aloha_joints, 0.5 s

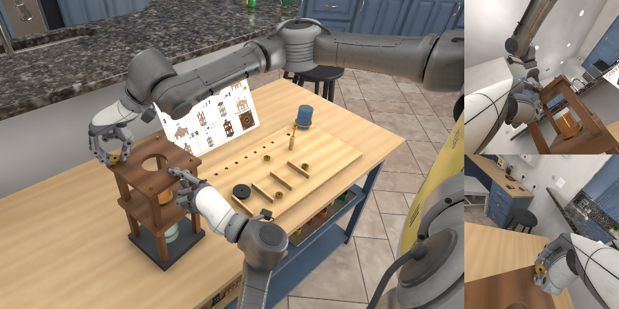R joints 81 21 -76 81 58 -56 44, 726 128 322, 0 0 -100, 78 63 0, 13, tips 17 38 132, 27 67 135, 8 66 134, -11 44 64. L joints 18 30 -65 106 -71 -73 98, 569 90 250, 87 6 -49, -49 -4 -87, 0, tips 27 -85 102, 31 -120 131, 5 -44 70, -11 -40 63. Torso joints 863. Base. Camera 186 463 836, 42 -64 -65, -83 -56 2
[0.316, 0.520, -1.130, 1.843, -1.240, -1.276, 1.704, 0.00, 0.027, -0.085, 0.102, 0.031, -0.120, 0.131, 0.005, -0.044, 0.070, -0.011, -0.040, 0.063, 1.406, 0.372, -1.328, 1.406, 1.008, -0.973, 0.770, 0.12, 0.017, 0.038, 0.132, 0.027, 0.067, 0.135, 0.008, 0.066, 0.134, -0.011, 0.044, 0.064, 0.863, 0.000, 0.000, 0.000]

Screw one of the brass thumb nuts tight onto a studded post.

[0.315, 0.520, -1.130, 1.841, -1.227, -1.275, 1.695, 0.00, 0.028, -0.085, 0.102, 0.029, -0.102, 0.136, 0.006, -0.043, 0.069, -0.011, -0.040, 0.064, 1.434, 0.202, -1.338, 1.309, 0.783, -1.463, 1.582, 0.00, 0.018, 0.053, 0.127, 0.024, 0.059, 0.132, 0.007, 0.057, 0.130, -0.011, 0.046, 0.061, 0.862, 0.000, 0.000, 0.000]
